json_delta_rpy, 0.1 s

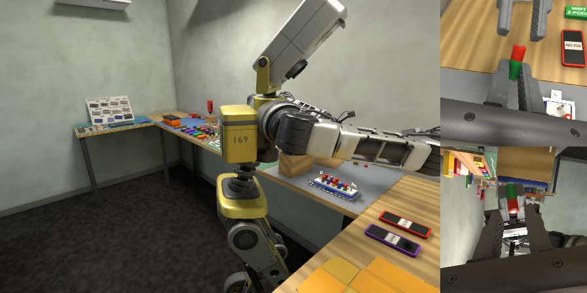R 475 17 206, -53 75 -39, -68 -66 -33, 26. L 454 56 177, 60 -60 -52, -79 -57 -25, 12. Base. Camera -160 -718 498, 4 94 -33, 100 -6 -4

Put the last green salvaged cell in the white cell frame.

{"right": {"position": {"x": -1.3, "y": 2.9, "z": -2.9}}, "left": {"grip": 0.00}}
